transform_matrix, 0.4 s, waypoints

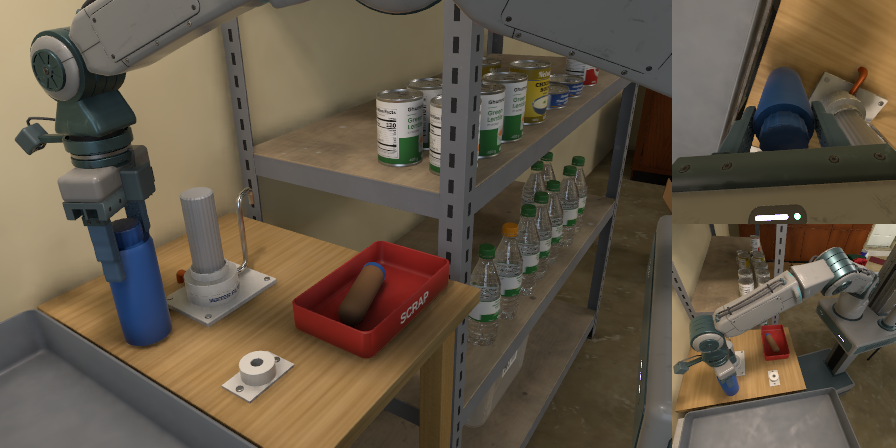R 713 189 114, -1 0 -100, 33 -94 0, 59. Base. Camera 207 571 418, 45 -78 -43, -88 -48 -6
matrix: 0.944 0.329 -0.007 0.713 0.329 -0.944 -0.003 0.189 -0.008 0.001 -1.000 0.114; gripper: 0.059
base: 0.000 0.000 0.000

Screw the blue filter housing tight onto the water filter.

matrix: 0.606 0.795 -0.010 0.713 0.795 -0.606 0.000 0.187 -0.006 -0.008 -1.000 0.200; gripper: 0.049
